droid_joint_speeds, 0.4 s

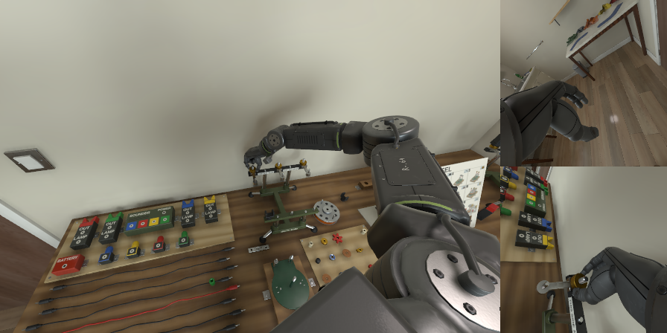R joints 88 59 -111 81 101 -31 -15, 591 -327 1020, -1 -1 -100, 86 50 -1, 12, tips 11 22 104, 13 56 105, 5 37 59, -8 34 53, -17 33 48. L joints 109 71 -128 61 67 -74 91, 469 686 1109, -1 0 -100, 8 -100 0, 44, tips 12 -11 105, 20 -67 105, 6 -68 105, -8 -34 55, -18 -33 50. Torso joints 868. Base. Head -30 43. Camera 125 -41 1544, 63 -37 -68, -51 -86 0

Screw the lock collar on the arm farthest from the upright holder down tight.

[-0.04, -0.12, 0.09, 0.37, -1.69, -0.92, 2.96, 1.00, 0.000, 0.000, 0.000, 0.000, 0.000, 0.000, 0.000, 0.000, -0.006, 0.000, 0.000, -0.007, -0.001, 0.001, -0.007, 0.00, 0.01, 0.00, 0.00, 0.00, 0.00, 0.00, 0.45, 0.000, 0.000, 0.000, 0.000, 0.000, 0.000, 0.000, 0.000, 0.000, 0.000, 0.000, 0.000, 0.000, 0.000, 0.000, 0.000, 0.000, 0.000, 0.000, 0.00, 0.00]
